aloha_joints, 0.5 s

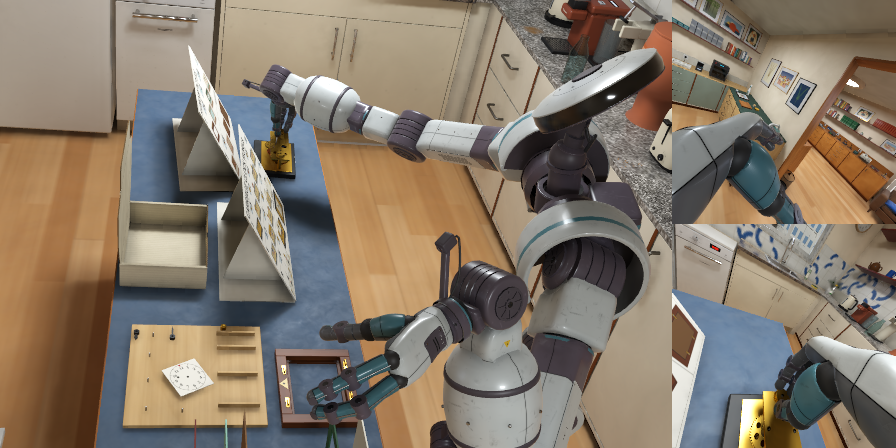R joints 58 47 -18 43 6 -88 86, 667 -877 86, 0 -4 -100, -33 -94 4, 14, tips 21 40 153, 34 76 155, 9 74 154. L joints 29 52 42 135 25 -104 91, 470 636 609, 90 3 -44, -2 -99 -11, 119, tips 21 14 152, 30 -130 154, 6 -130 154. Torso joints 551. Base. Camera 520 1418 1396, -3 -81 -58, -99 -7 15
[0.503, 0.908, 0.730, 2.357, 0.434, -1.819, 1.583, 1.00, 0.021, 0.014, 0.152, 0.030, -0.130, 0.154, 0.006, -0.130, 0.154, 1.020, 0.824, -0.321, 0.748, 0.100, -1.543, 1.508, 0.12, 0.021, 0.040, 0.153, 0.034, 0.076, 0.155, 0.009, 0.074, 0.154, 0.551, 0.000, 0.000, 0.000]

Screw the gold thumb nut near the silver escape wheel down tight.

[0.504, 0.909, 0.730, 2.357, 0.435, -1.819, 1.583, 1.00, 0.021, 0.013, 0.152, 0.030, -0.130, 0.154, 0.006, -0.130, 0.154, 1.020, 0.824, -0.321, 0.746, 0.100, -1.542, 1.508, 0.26, 0.021, 0.032, 0.153, 0.034, 0.084, 0.155, 0.008, 0.083, 0.154, 0.551, 0.000, 0.000, 0.000]
